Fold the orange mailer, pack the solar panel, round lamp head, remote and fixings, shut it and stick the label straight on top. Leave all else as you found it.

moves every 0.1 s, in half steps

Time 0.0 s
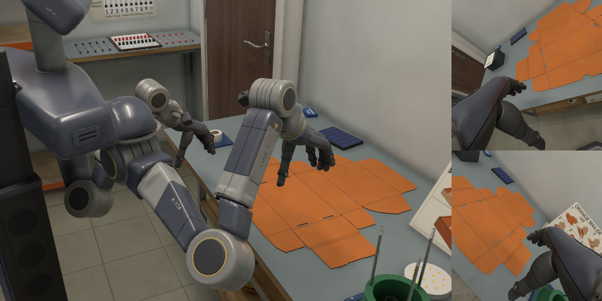C527 R539625459499600500575500567096t515488623i521606624m504606625r487607622l472604602e497626390 L478650521500600500425500433096t515512623i521394624m504394625r487393622l472396602e414656478

R498498499 L498498499
B496498495
R496498501 B485493481
L495498496 B472488464
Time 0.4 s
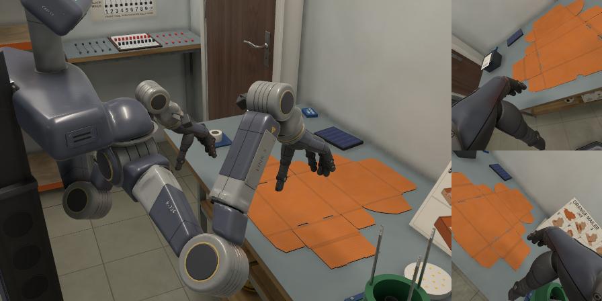C527 R537626451499600499577501564096t515488623i521606624m504606625r487607622l472604602e494626385 L478650515500600499423499436096t515512623i521394624m504394625r487393622l472396602e413656474

B461483450
B454480441
B451480438
B455482442
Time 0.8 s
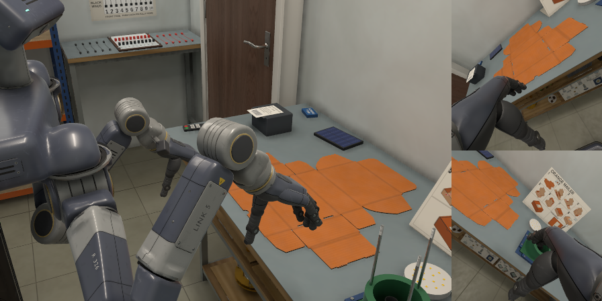C527 R520626405499600501587500548096t515488623i521606624m504606625r487607622l472604602e467626351 L473649479500600500413500452096t515512623i521394624m504394625r487393622l472396602e404656454

B463485452
B475489467
B488495484
hold
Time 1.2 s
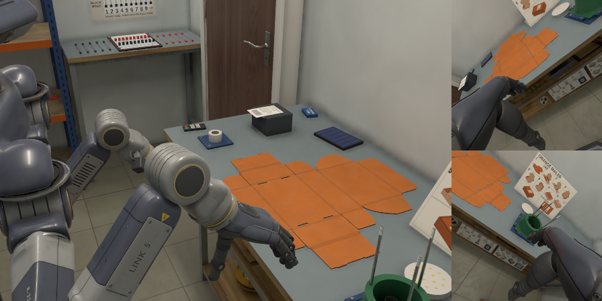C527 R509625387500600501591500541096t515488623i521606624m504606625r487607622l472604602e449626334 L469649464500600501409501459096t515512623i521394624m504394625r487393622l472396602e396656442

hold
hold
hold
hold
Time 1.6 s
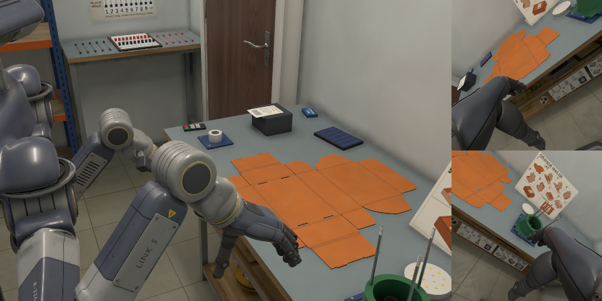C527 R510625388499600500591501541096t515488623i521606624m504606625r487607622l472604602e449626334 L470650465500600500409500459096t515512623i521394624m504394625r487393622l472396602e396656443

hold
hold
hold
hold
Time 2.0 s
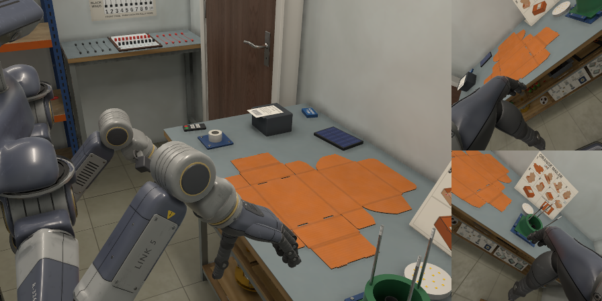C527 R510625388499600500591501541096t515488623i521606624m504606625r487607622l472604602e449626334 L470650465500600500409500459096t515512623i521394624m504394625r487393622l472396602e396656442

hold
Lt511493502i500495498m500498500
Lt543468499i502485493m500490498r499495498l499499499
Lt559437483i504470481m500476494r498486495l496494496
Lt544415463i505471479m500462483r497472485l492487490
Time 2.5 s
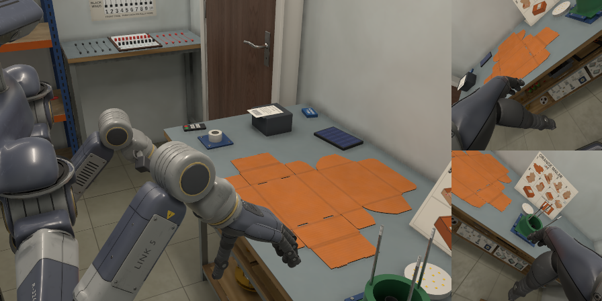C527 R510625388499600500591501541096t515488623i521606624m504606625r487607622l472604602e449626334 L470650465500600500409500459088t558483622i523378616m504382623r487387620l471396602e396656442

Lt500415453i504477479m500466480r496470481l491485487
Lt482446468i502490489m500484488l492488488
Lt484477486i501497496m500492492r498493494
Lt492495498i498506506m500501500r500501500
